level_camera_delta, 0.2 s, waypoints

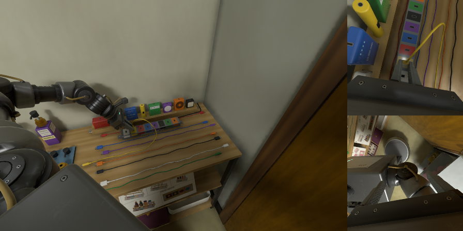R 268 80 -161, -14 99 -6, 91 10 -40, 110. L -220 574 548, 47 86 17, 32 1 -95, 16. Base. Head 34 42. Camera 628, 0 67 74, 100 0 0

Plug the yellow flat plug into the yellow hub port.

R500500500 L500498500500500500484 B500500500
